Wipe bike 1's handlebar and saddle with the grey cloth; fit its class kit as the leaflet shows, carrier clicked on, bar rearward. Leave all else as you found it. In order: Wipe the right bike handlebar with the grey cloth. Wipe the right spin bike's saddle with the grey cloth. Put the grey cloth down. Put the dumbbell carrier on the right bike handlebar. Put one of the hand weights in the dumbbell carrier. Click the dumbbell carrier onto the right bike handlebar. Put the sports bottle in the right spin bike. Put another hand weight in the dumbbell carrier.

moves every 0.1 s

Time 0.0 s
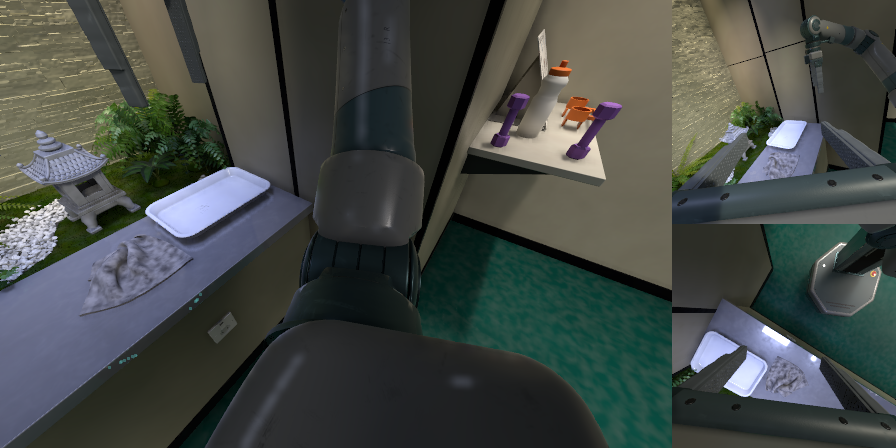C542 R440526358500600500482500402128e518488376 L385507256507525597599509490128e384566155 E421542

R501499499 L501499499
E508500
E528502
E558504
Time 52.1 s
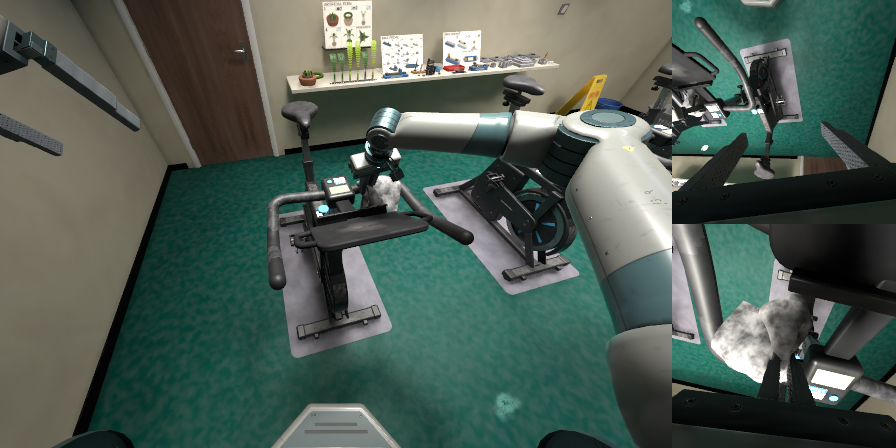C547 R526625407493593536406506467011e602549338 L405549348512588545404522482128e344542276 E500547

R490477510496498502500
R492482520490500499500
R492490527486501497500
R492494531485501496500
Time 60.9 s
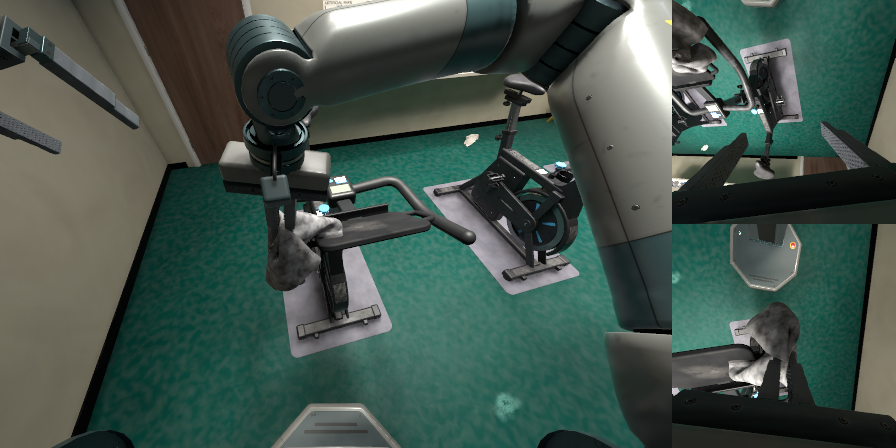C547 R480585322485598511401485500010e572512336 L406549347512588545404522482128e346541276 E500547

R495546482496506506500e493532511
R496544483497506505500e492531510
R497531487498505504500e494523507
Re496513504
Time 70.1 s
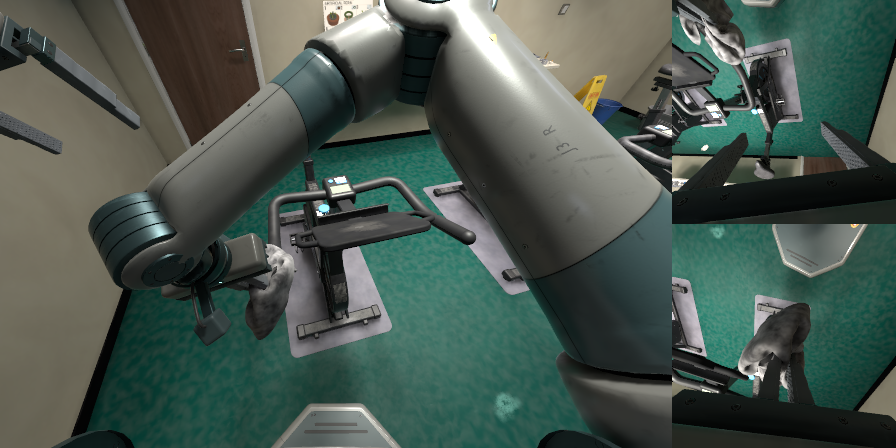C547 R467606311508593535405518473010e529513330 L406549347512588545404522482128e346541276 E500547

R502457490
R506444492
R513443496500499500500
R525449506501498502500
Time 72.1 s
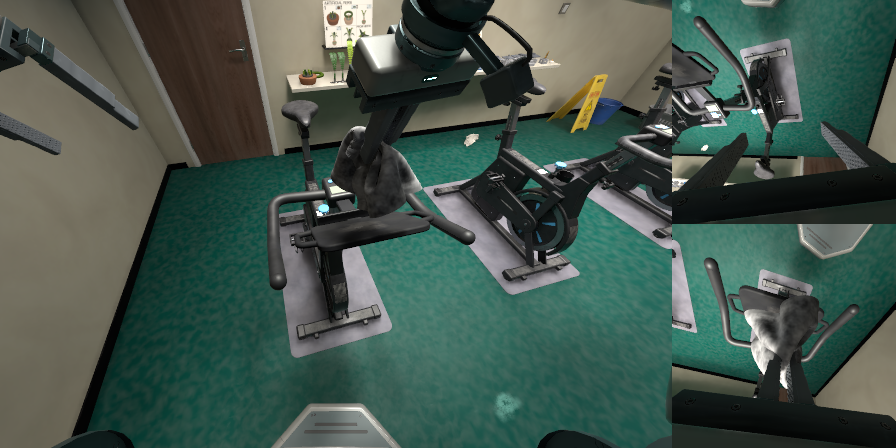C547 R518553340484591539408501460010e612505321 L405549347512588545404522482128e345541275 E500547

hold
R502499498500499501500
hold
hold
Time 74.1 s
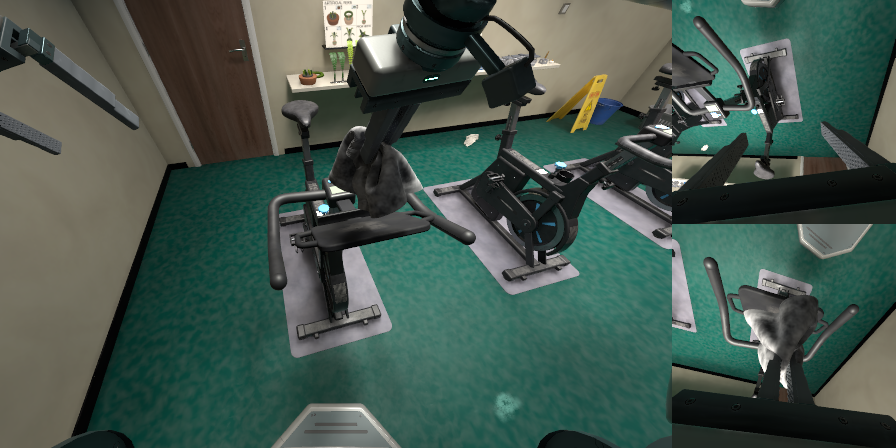C547 R518553340483591539408500460010e613506320 L405549347512588545404522482128e345541275 E500547

hold
hold
hold
hold
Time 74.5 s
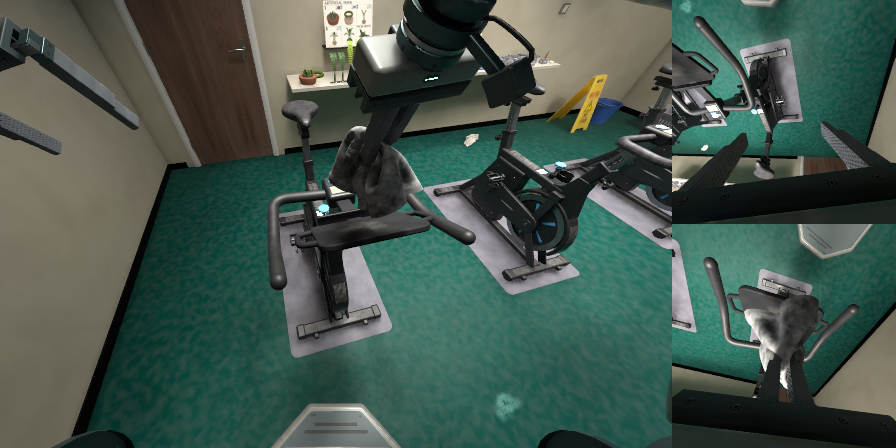C547 R518553340483591539408500460010e613506320 L405549347512588545404522482128e345541275 E500547

hold
hold
hold
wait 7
B501497502
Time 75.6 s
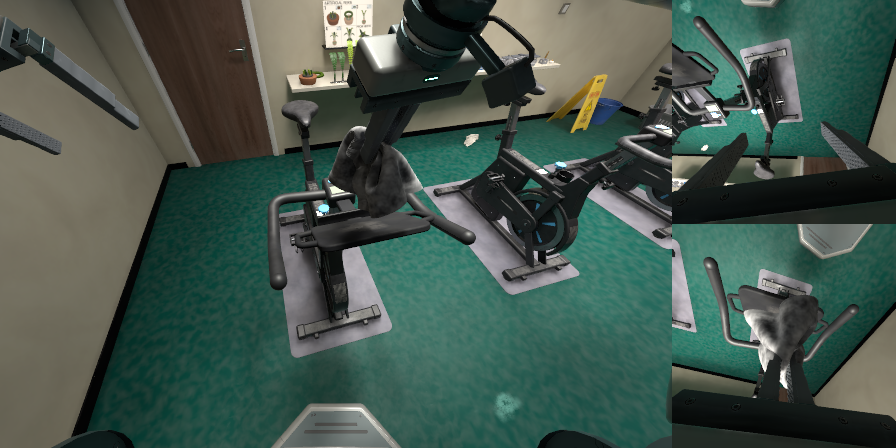C547 R518553340483591539408500460010e613506320 L405549347512588545404522482128e345541275 E500547

B501492505
B502488508
B503483510
B504478512
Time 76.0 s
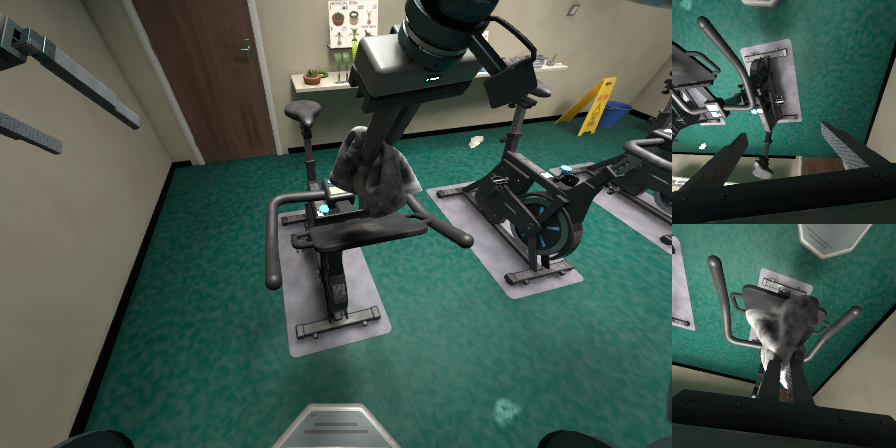C547 R519553340483591539408500460010e613506320 L406549347512588545404522482128e345541276 E500547

B505474515
B507470518
B507466521
B508462524
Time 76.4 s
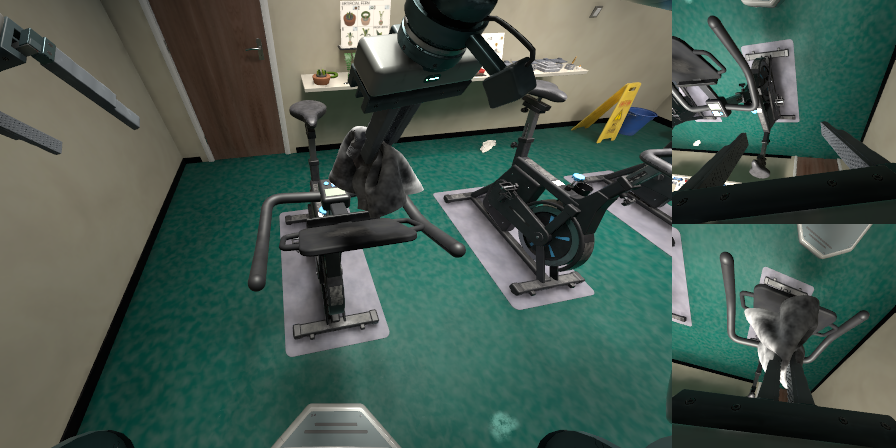C547 R518553340483591539408500460010e612506319 L406549347512588545404522482128e344541277 E500547

B509458526
B510453528
B510450529
B511447532
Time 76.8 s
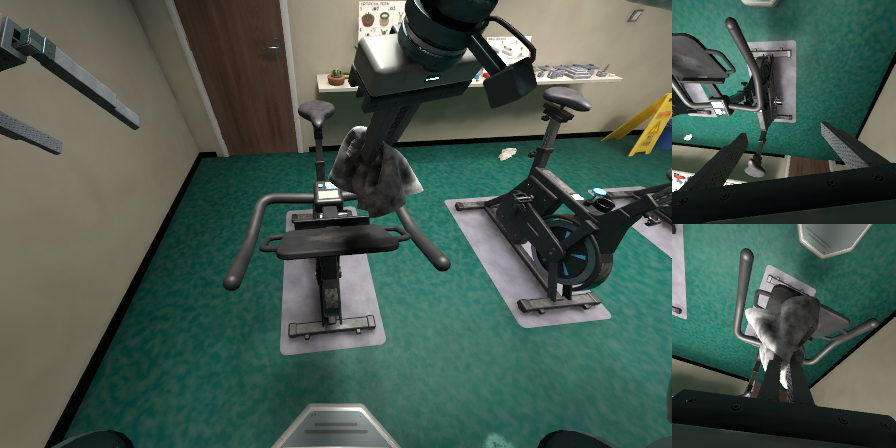C547 R518553340483591539408500460010e614506320 L406549347512588545404522482128e346541276 E500547

B512444534
B513441536
B514439537
B514437538
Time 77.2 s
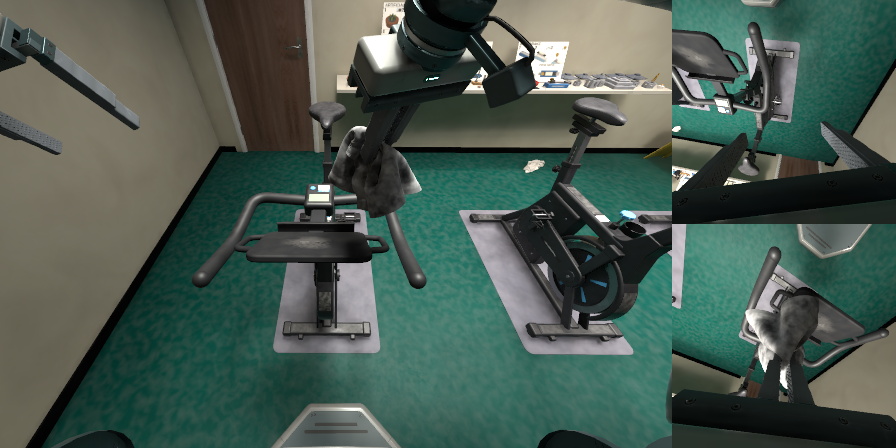C547 R518553340483590539408500460010e611506318 L406549348512588545404522482128e343541277 E500547

B515434540
B515432541
R502499499500499500500 B515431542
B516430542
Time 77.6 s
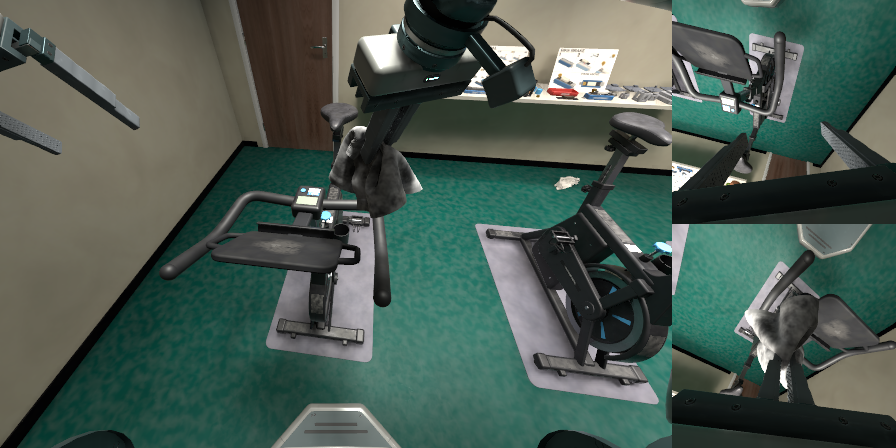C547 R518553340483591539408500460010e611506318 L406549347512588545404522482128e342541278 E500547

B516429543
B516428544
R501500499 B516428544
B517428544
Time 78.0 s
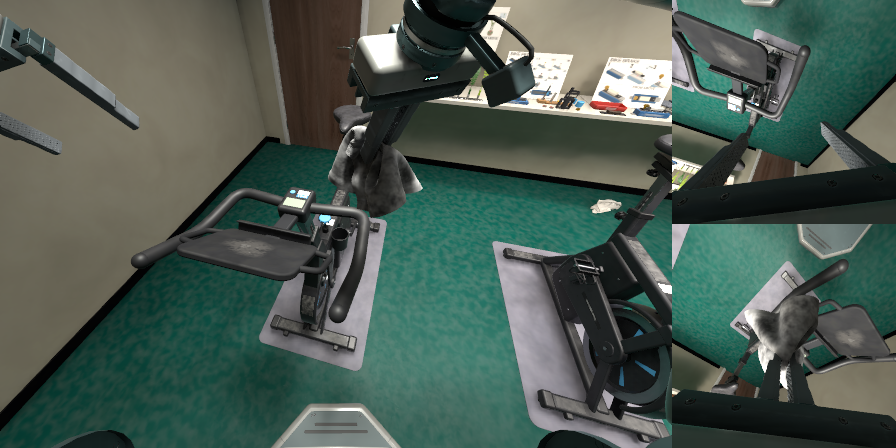C547 R518553340483591539408500460010e613506321 L405549348512588545404522482128e345541276 E500547

B517428543
B516428543
B516429543
B516430542
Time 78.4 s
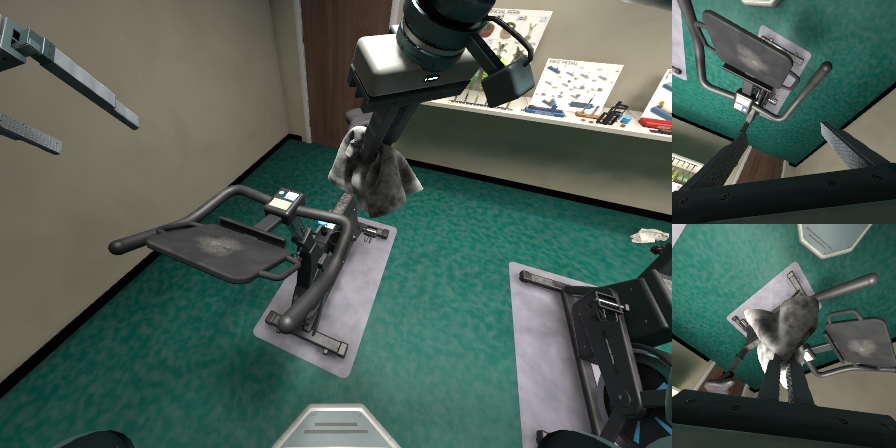C547 R518553340483591539408500460010e613506321 L405549348512588545404522482128e345541275 E500547

B515432541
B514434540
B514436539
B514438538
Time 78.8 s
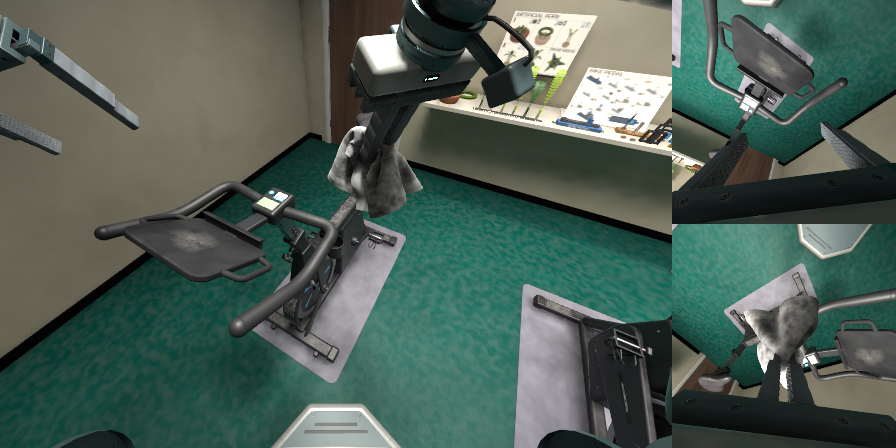C547 R518553340483591539408500460010e611506319 L405549347512588545404522482128e342541277 E500547

B513441536
B512443534
B512446533
B511450531
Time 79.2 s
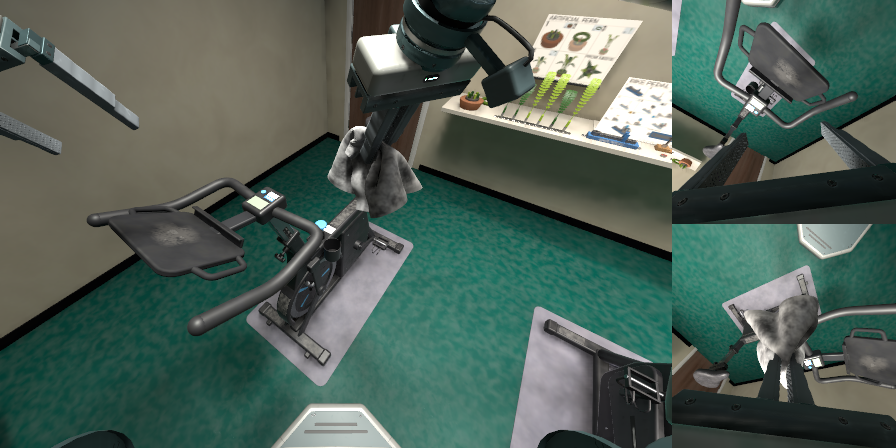C547 R518553340483591539408500460010e611506319 L405549347512588545404522482128e343541277 E500547

B510453528
B509457526
B508461524
B507464521
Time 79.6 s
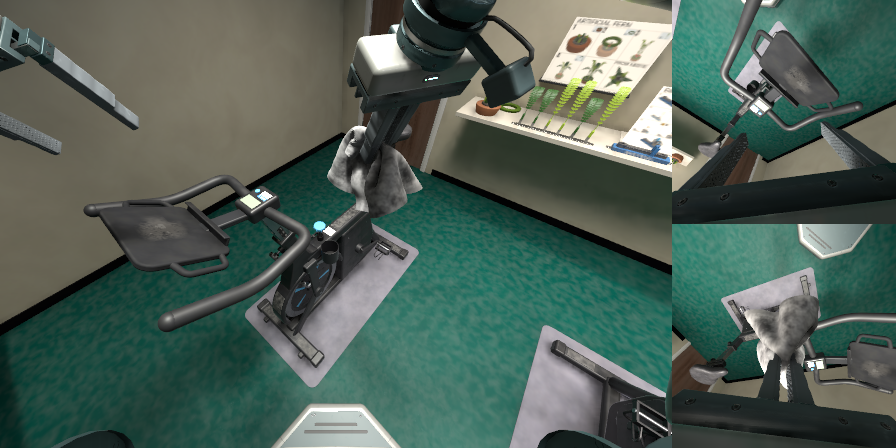C547 R518553340483591539408500460010e611506319 L405549347512588545404522482128e343541276 E500547

B507468519
B506473517
B504478514
B503482511
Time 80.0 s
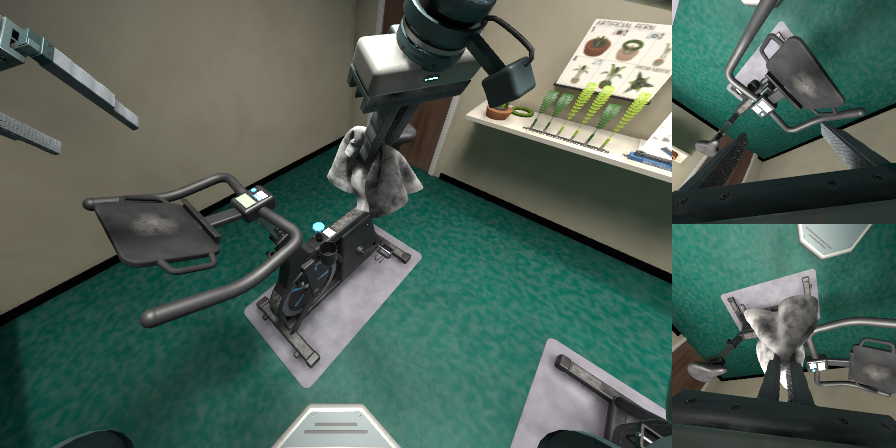C547 R518554340483591539408500460010e612506320 L405549347512588545404522482128e344541275 E500547

B503486508
B502491505
hold
B501497502
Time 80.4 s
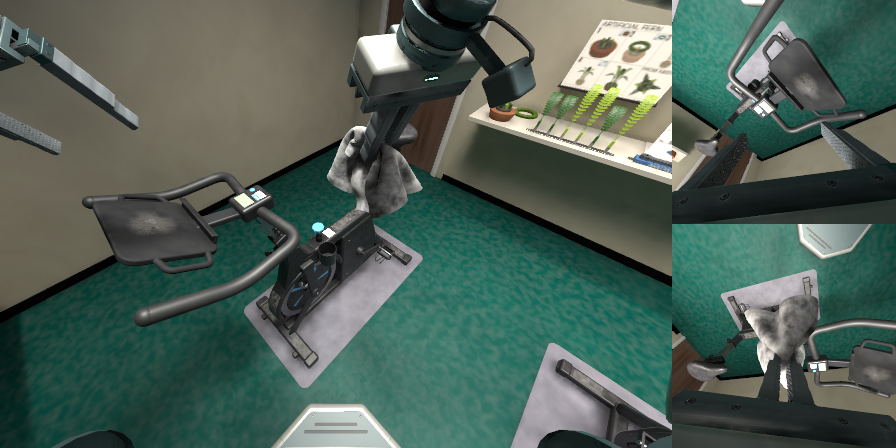C547 R518553340483591539408500460010e612506320 L405549347512588545404522482128e345541275 E500547

B504493504
B507487507
B511481509
B514475512
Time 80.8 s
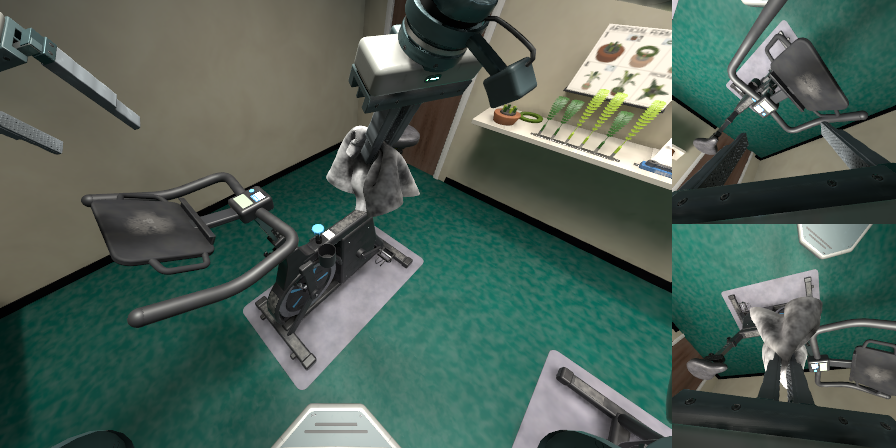C547 R519553340483591539408500460010e614506320 L406549348512588545404522482128e345541276 E500547

B518470516
B521465519
B523460521
B526456524
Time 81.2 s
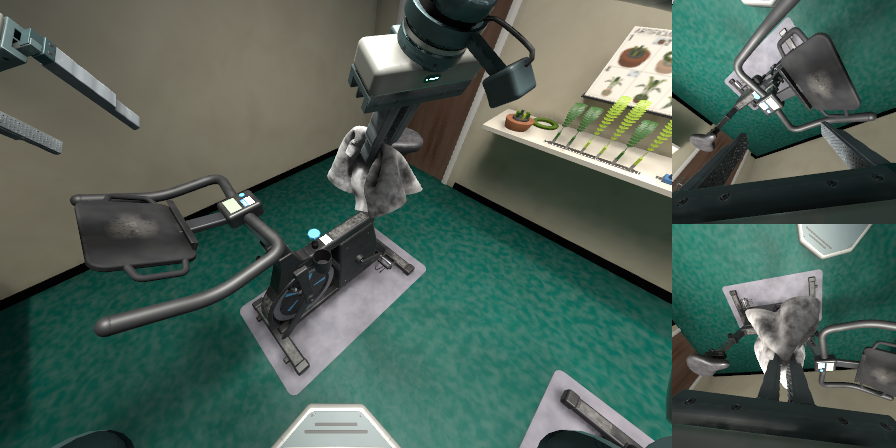C547 R518553340483591539408500460010e612506318 L406549348512588545404522482128e344541276 E500547

B529452526
B531448527
B532445529
B534443531
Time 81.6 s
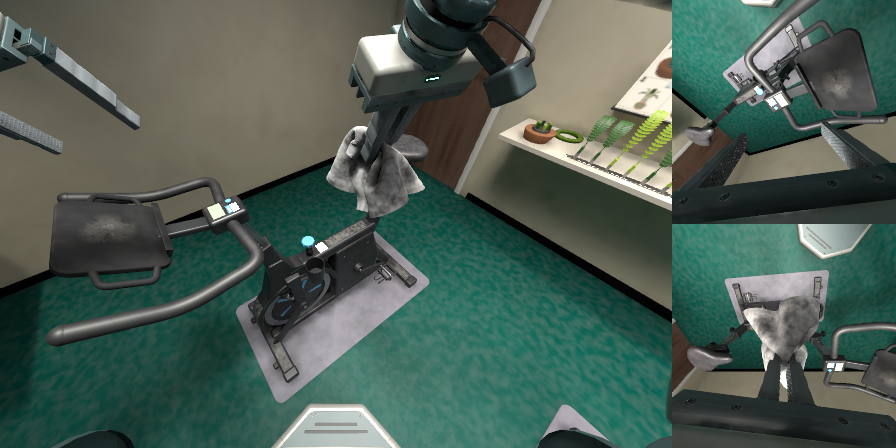C547 R518553340483591539408500460010e614506321 L406549348512588545404522482128e346541276 E500547

B535441531
B536439532
B537439533
B537439533
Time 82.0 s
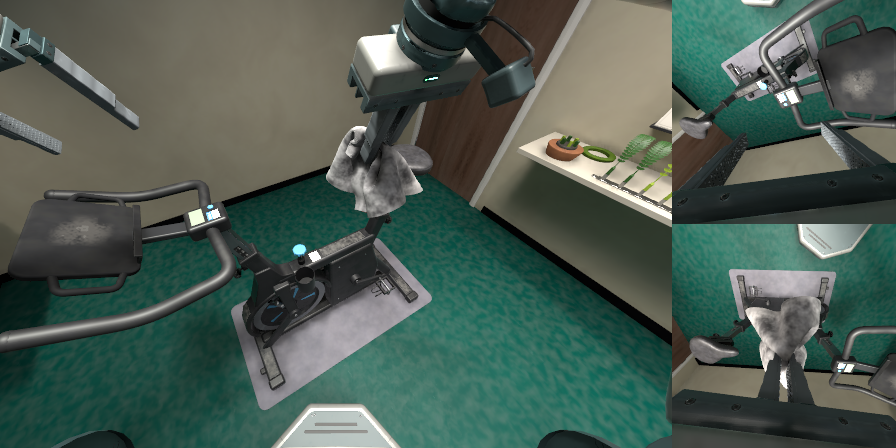C547 R518553340483591539408500460010e611506317 L405549348512588545404522482128e342541276 E500547

B536439532
B536440532
B535442531
B533444529
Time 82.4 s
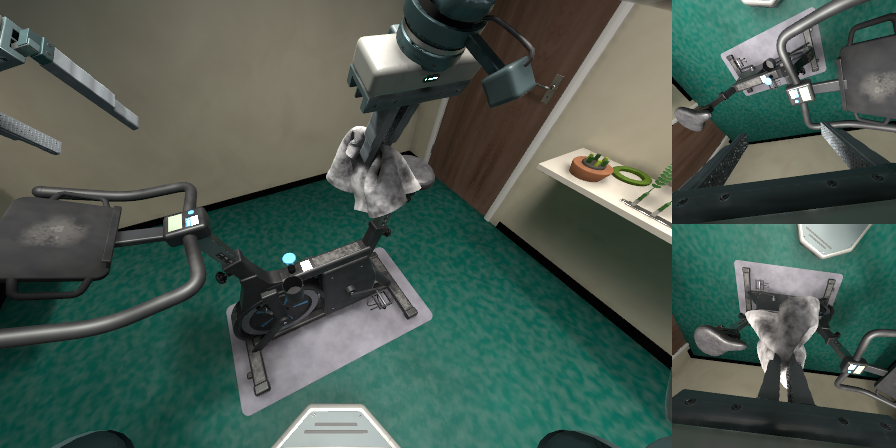C547 R518553340483591539408500460010e611506318 L405549347512588545404522482128e342541275 E500547

B531446528
B530450527
B528454525
B525458522
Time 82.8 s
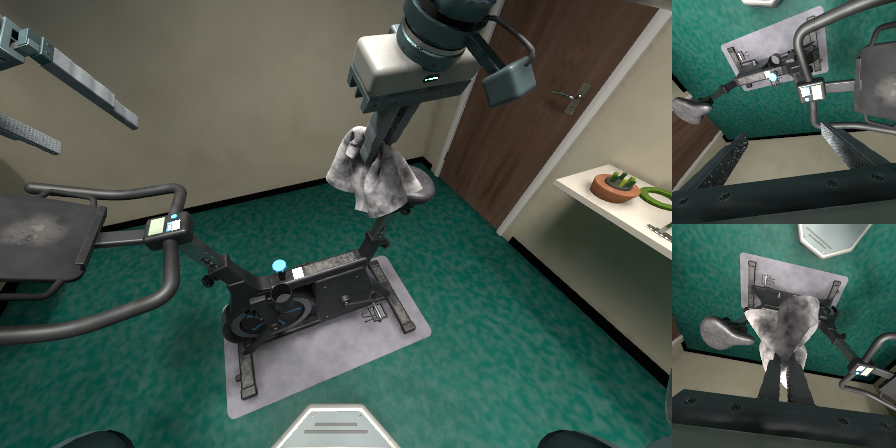C547 R518553340483591539408500460010e611506318 L405549347512588545404522482128e343541275 E500547

B522462520
B519468517
B515473514
B512478511
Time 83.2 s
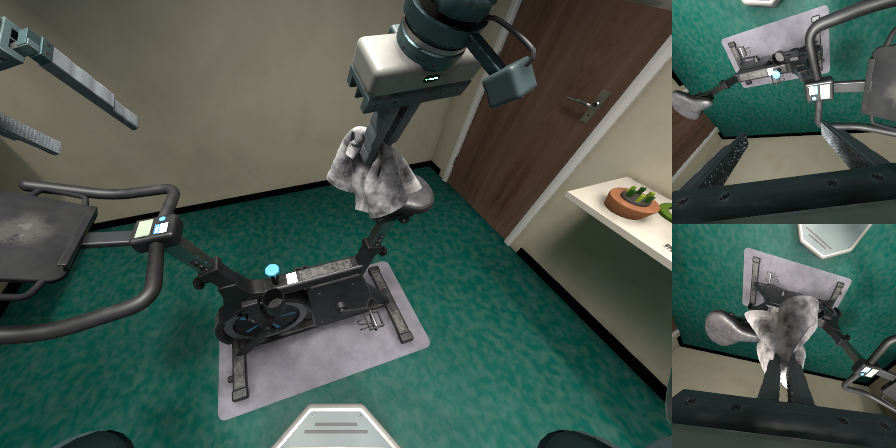C547 R518553340483591539408500460010e612506319 L405549347512588545404522482128e344541275 E500547

B509484509
B505491506
B502496502
hold
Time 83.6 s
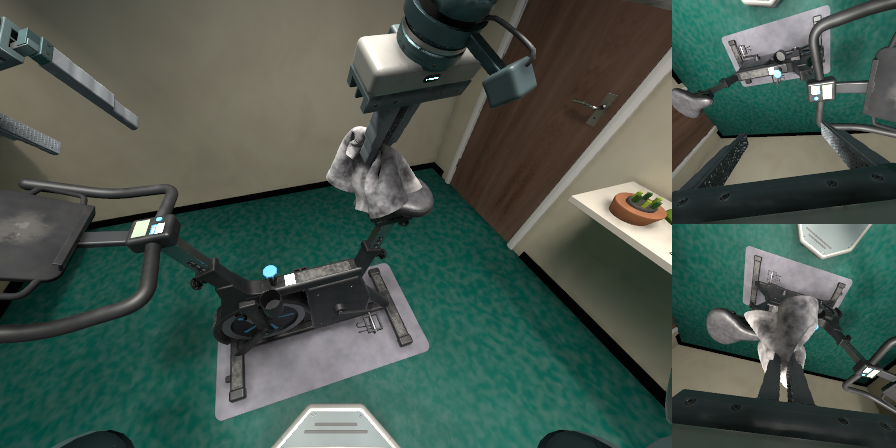C547 R518553340483591539408500460010e613506320 L405549347512588545404522482128e345541275 E500547

hold
hold
hold
hold
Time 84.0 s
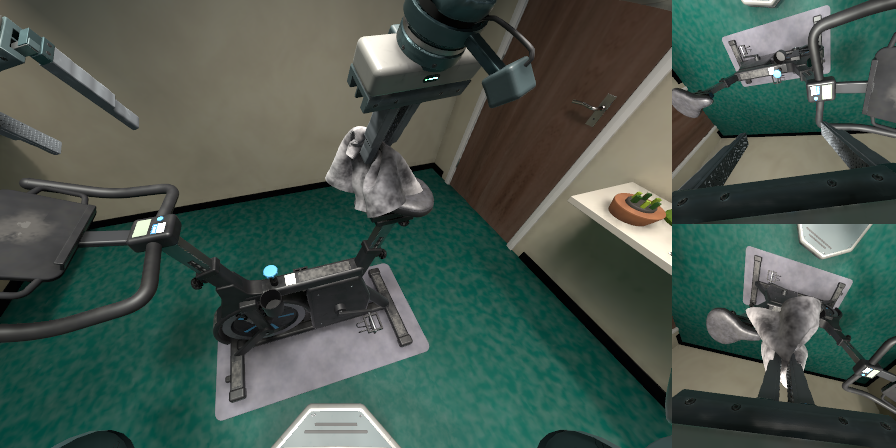C547 R518553340483591539408500460010e613506320 L405549347512588545404522482128e345541275 E500547

hold
hold
hold
hold
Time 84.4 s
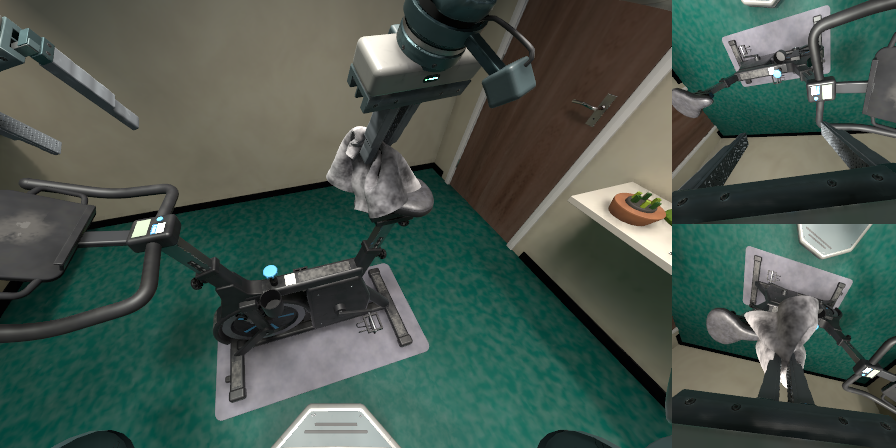C547 R518553340483591539408500460010e613506320 L405549347512588545404522482128e345541275 E500547

hold
hold
hold
hold
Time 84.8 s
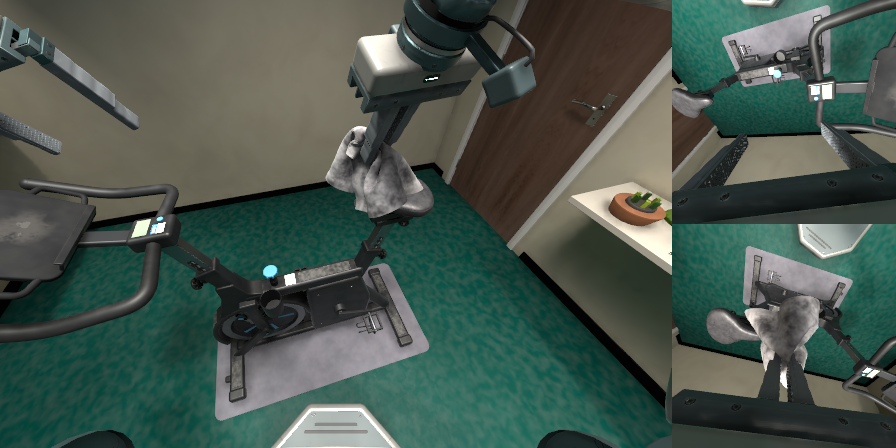C547 R518553340483591539408500460010e613506320 L405549347512588545404522482128e345541275 E500547

hold
hold
hold
hold
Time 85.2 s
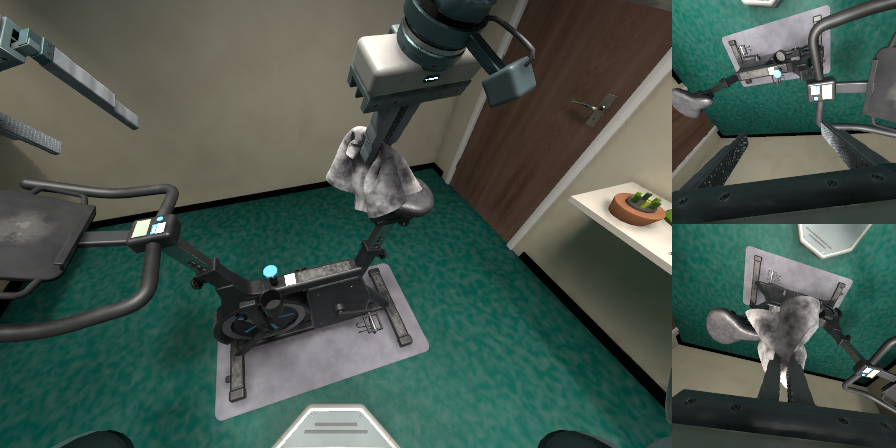C547 R518553340483591539408500460010e613506320 L405549347512588545404522482128e345541275 E500547

hold
hold
hold
hold
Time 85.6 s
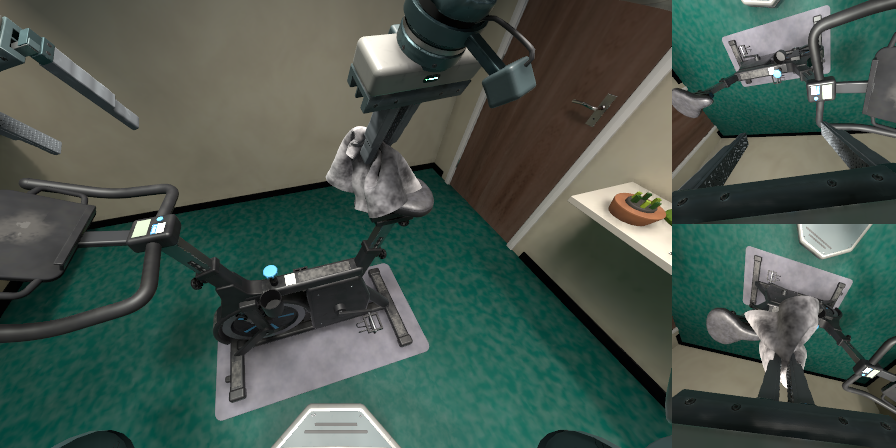C547 R518553340483591539408500460010e613506320 L405549347512588545404522482128e345541275 E500547

hold
hold
hold
hold
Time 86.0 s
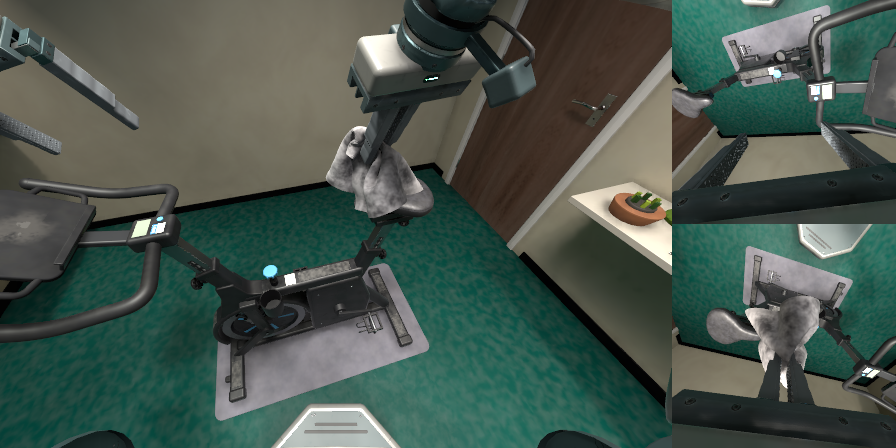C547 R518553340483591539408500460010e613506320 L405549347512588545404522482128e345541275 E500547

hold
hold
hold
hold
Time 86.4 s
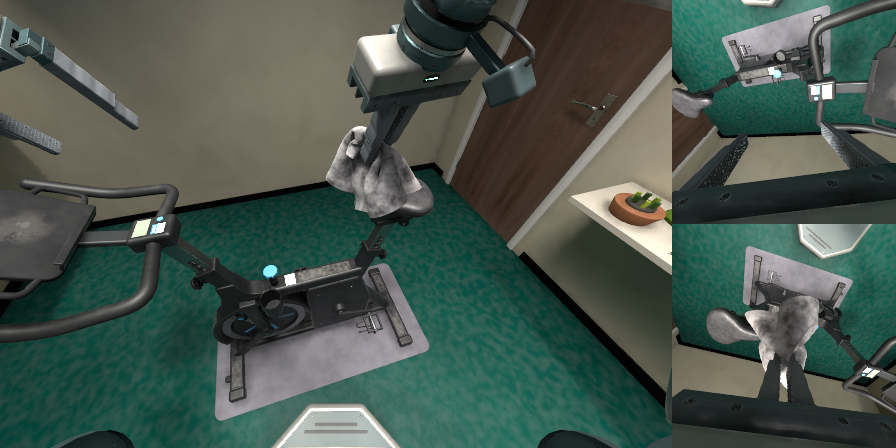C547 R518553340483591539408500460010e613506320 L405549347512588545404522482128e345541275 E500547

hold
hold
hold
hold
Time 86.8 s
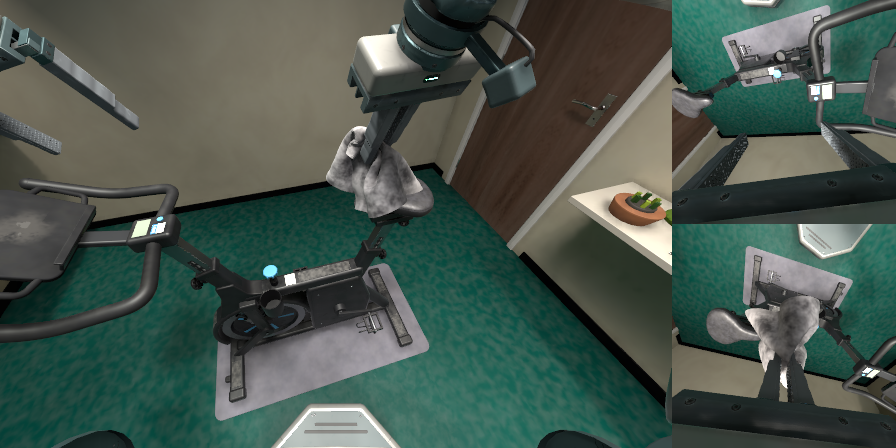C547 R518553340483591539408500460010e613506320 L405549347512588545404522482128e345541275 E500547

hold
hold
hold
R513511513501502500500
R525524527501505500500
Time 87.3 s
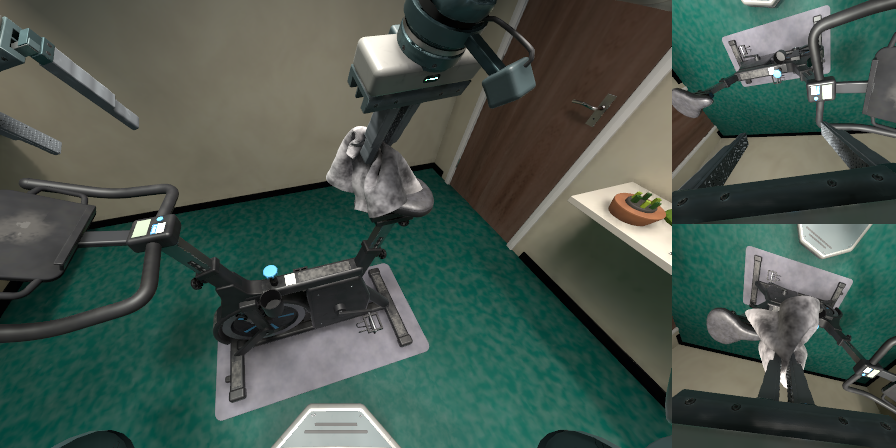C547 R519554341483590539408500460010e614506321 L405549347512588545404522482128e345541275 E500547

R534534538501507500500
R538537542501508500500
R538538542501508500500
R537537542502508500500
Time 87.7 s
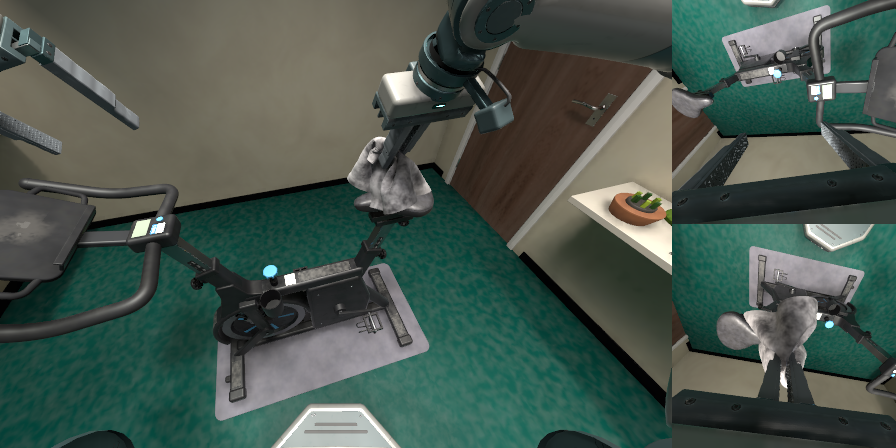C547 R530566354486590541405500468010e623518320 L405549347512588545404522482128e345541275 E500547

R537537542502508500500
R537537542502509500500e521530494
R538537542502509500500e518528494
R538537543502509500500e515527495
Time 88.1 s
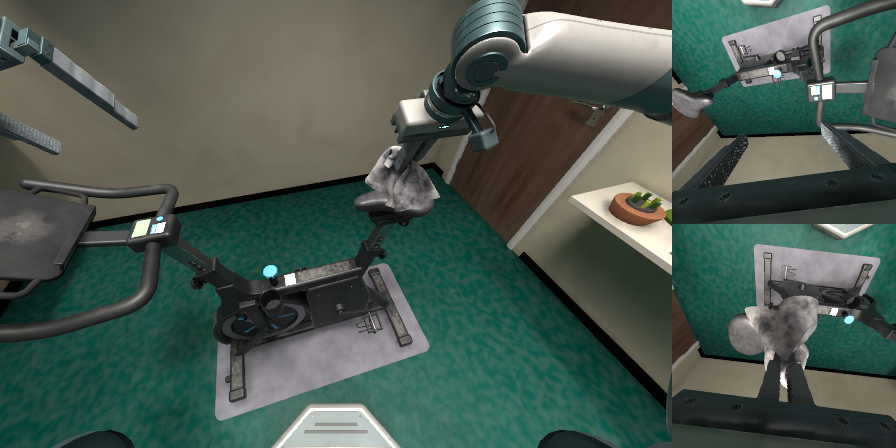C547 R542579369490590543403500477010e630529318 L405549347512588545404522482128e345541275 E500547

R538537543502509500500e513527496
R538537542502509500500
R538537542502509500500
R537537542502509501500
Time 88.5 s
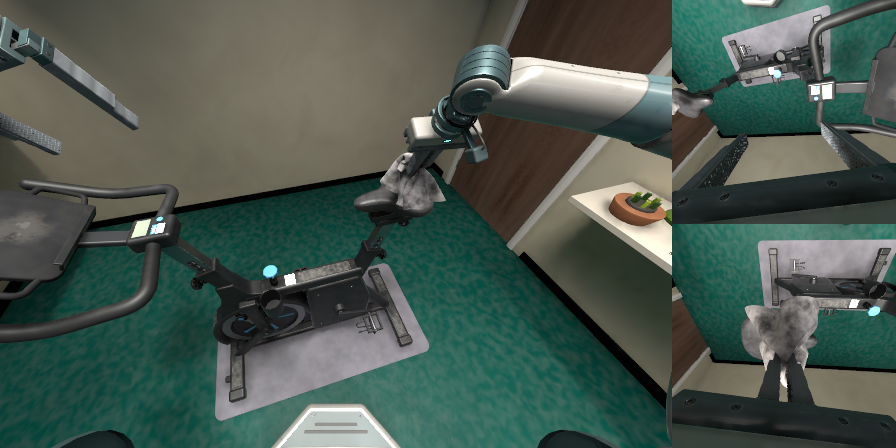C547 R554592384494589545401500487010e635538317 L405549347512588545404522482128e345541275 E500547

R537537543502510501500
R537537543502510500500
R537537543502510500500e499521503
R536536542502509500500e496519505
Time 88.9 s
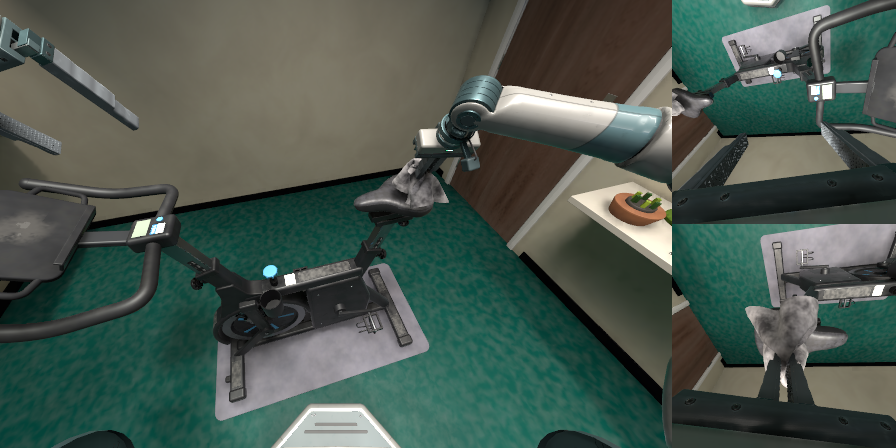C547 R566605398499589546400500497010e636546316 L405549347512588545404522482128e345541275 E500547

R532536538502508500500e493518507
R526535535502507500500
R518534530
R512533526
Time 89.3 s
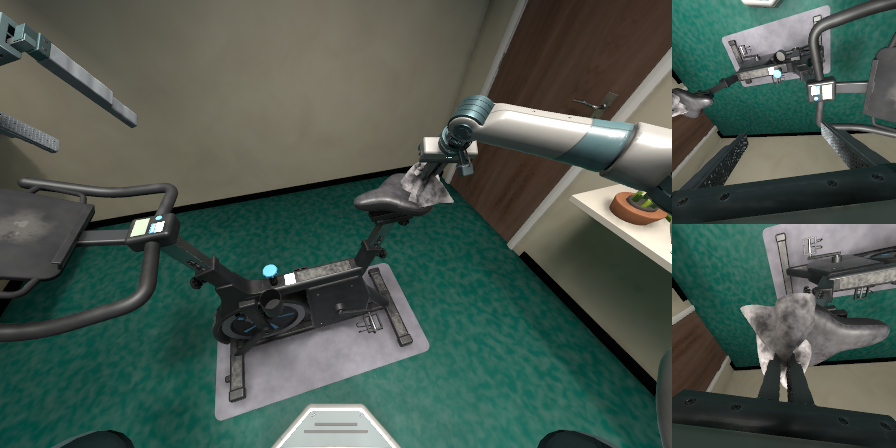C547 R575616410502588547400500504010e634551318 L405548347512588545404522482128e345541275 E500547

R507533521501502500500
R503531518
R502521512
R501511506
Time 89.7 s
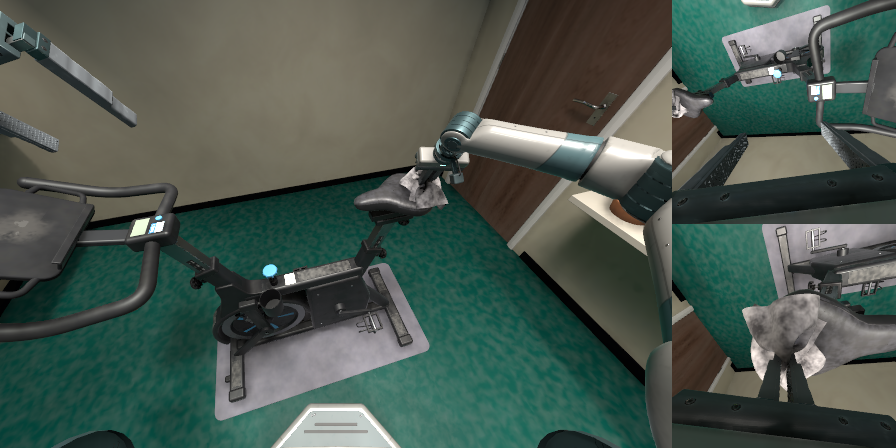C547 R577626417503588547400500505010e631556321 L405548347512588545404522482128e345541276 E500547

hold
hold
hold
hold
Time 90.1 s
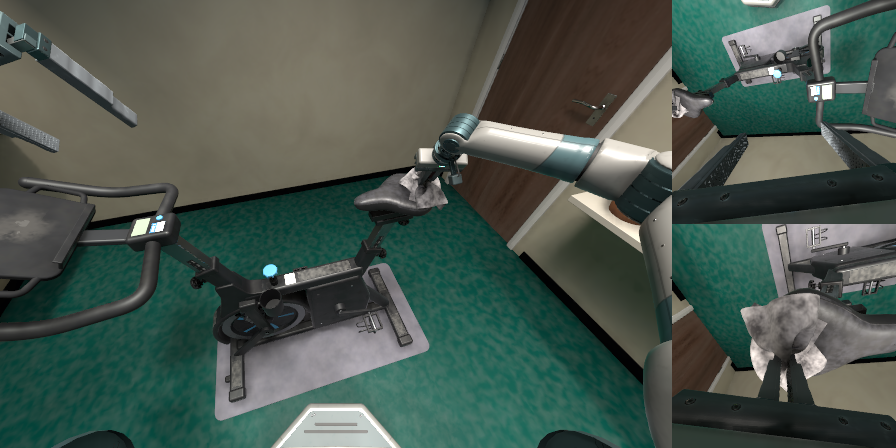C547 R577627418503588547400500505010e631557322 L405548347512588545404522482128e345541276 E500547

R486505497500498500500
R471507493500496500500
R456508489500493500500
R448506486499492501500
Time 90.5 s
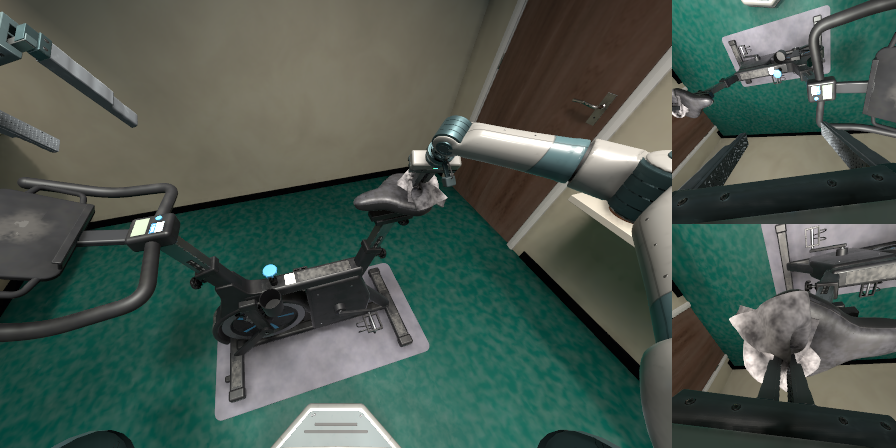C547 R572627417502588548400501503010e628558323 L405548347512588545404522482128e345541276 E500547

R443504484499491502500e477502516
R444502483499491501500
R443502483499491501500
R444503483499491501500
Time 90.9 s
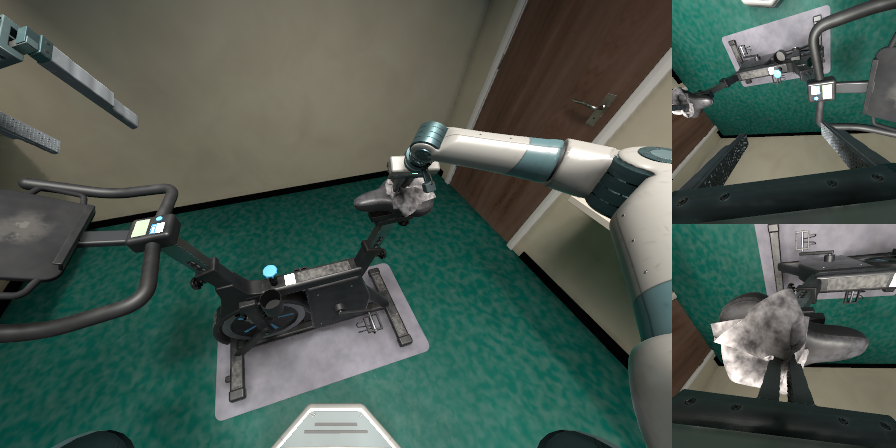C547 R553629412497588548400501493010e621559327 L405549347512588545404522482128e345541275 E500547

R444504482498491501500
R443506480498490501500e473504515
R444508479498490501500e472503515
R445509479499490501500
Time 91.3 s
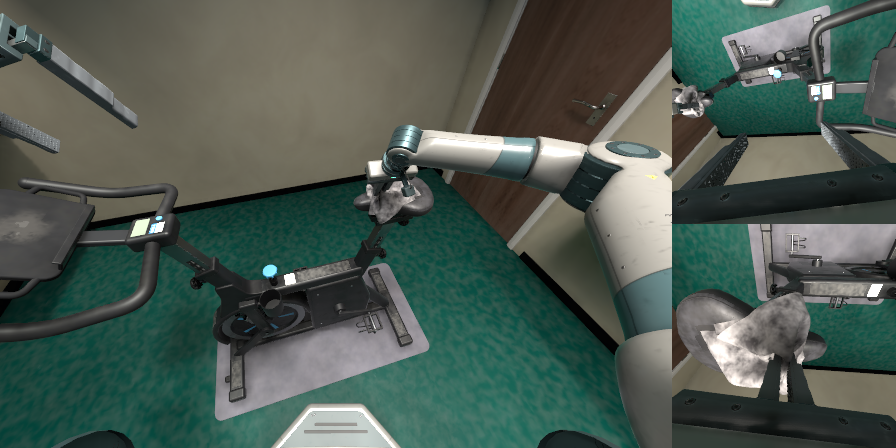C547 R536629407493588547401501483010e613558332 L405548347512588545404522482128e345541276 E500547

R448509484499490501500
R454508491499491501500
R466506501
R480504511500497501500
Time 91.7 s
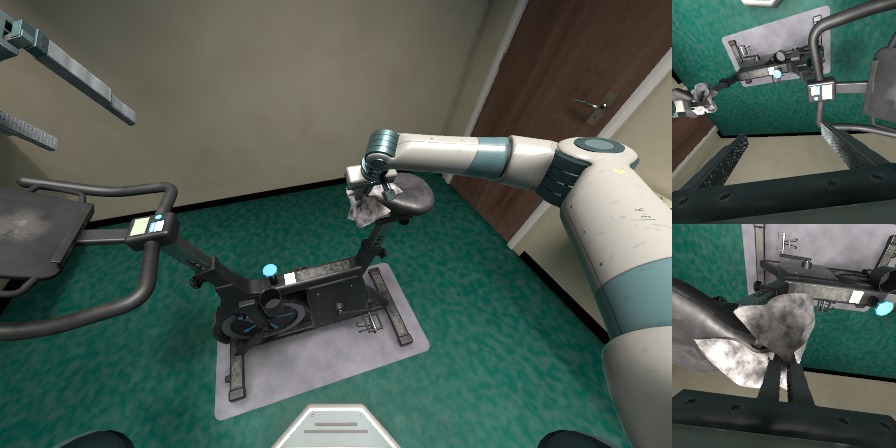C547 R522630404489589545403501475010e605559336 L405547347512588545404522482128e345541276 E500547

R499501519501500502500
R517498523501502502500
R534497524501505501500e514497494
R547495524501507500500
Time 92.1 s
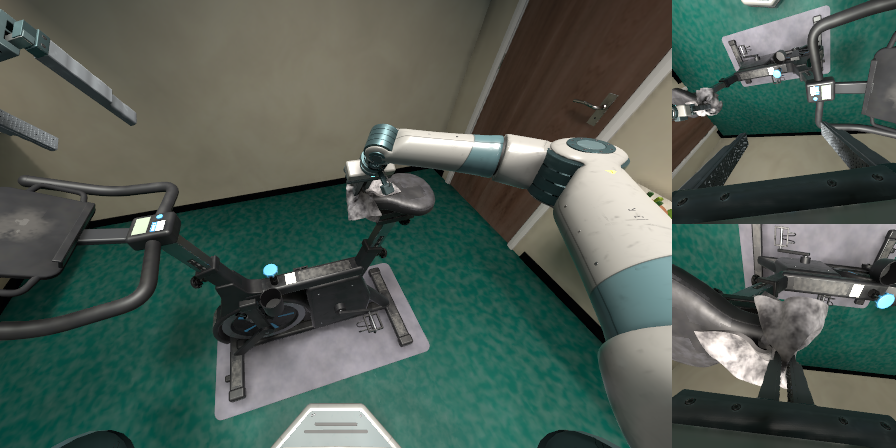C547 R523629410488588545403499477010e605560337 L406547347512588545404522482128e346541277 E500547

R556497524501508499500
R554498523501508499500
R550500528501508499500
R542502535502507499500
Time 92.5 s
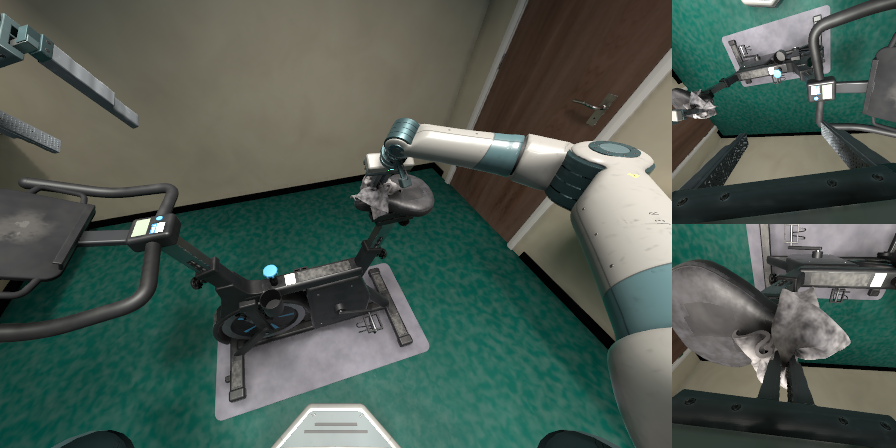C547 R539629418492588547401499485010e610560334 L406548347512588545404522482128e345541276 E500547

R538503541502506499500e492503504
R536505543502506500500e489504505
R538505542502506500500e489503505
R541505538503507500500
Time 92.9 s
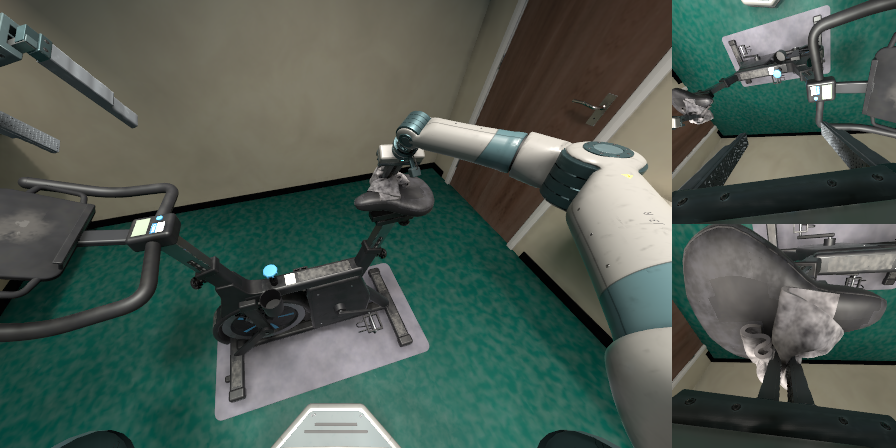C547 R551630432495588548400499491010e609560335 L405548347512588545404522482128e346541276 E500547

R547503529502507499500
R553502518502508499500
R556499502501508499500
R555498487500508499500
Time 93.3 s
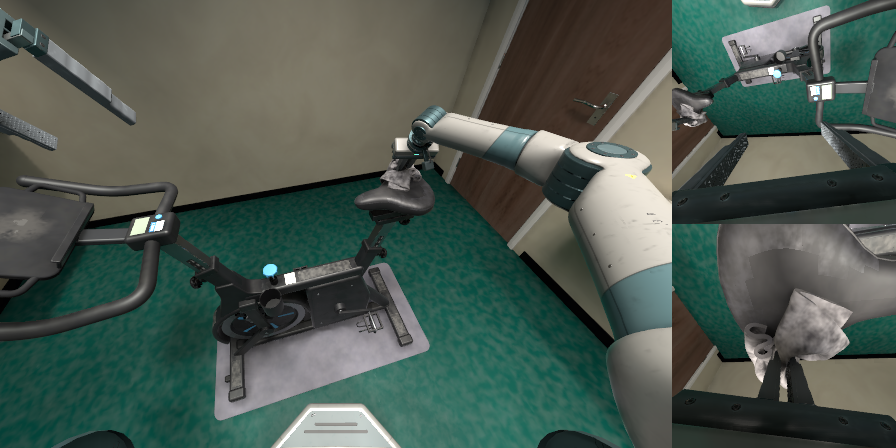C547 R565629439499586550400499499010e611560333 L406547347512588545404522482128e346540276 E500547

R549498472499508499500e536494481
R542498462498507500500
R536498455497506500500
R530499450497505500500
